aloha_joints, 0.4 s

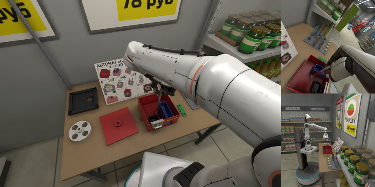R joints -39 -6 118 -65 96 83, 446 144 231, 0 1 -100, 46 -89 -1, 0, tips 21 51 176, 23 81 178, 8 62 105, -14 57 92, -30 56 84. Torso joints 428. Base. Camera 15 171 722, 63 12 -77, 19 -98 0
[-0.685, -0.110, 2.053, -1.137, 1.669, 1.454, 0.00, 0.021, 0.051, 0.176, 0.023, 0.081, 0.178, 0.008, 0.062, 0.105, -0.014, 0.057, 0.092, -0.030, 0.056, 0.084, 0.428, 0.000, 0.000, 0.000]

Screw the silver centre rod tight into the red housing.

[-0.585, 0.172, 1.738, -1.134, 2.210, 1.781, 0.00, 0.023, 0.070, 0.170, 0.026, 0.065, 0.171, 0.009, 0.062, 0.097, -0.014, 0.058, 0.085, -0.029, 0.057, 0.078, 0.428, 0.000, 0.000, 0.000]
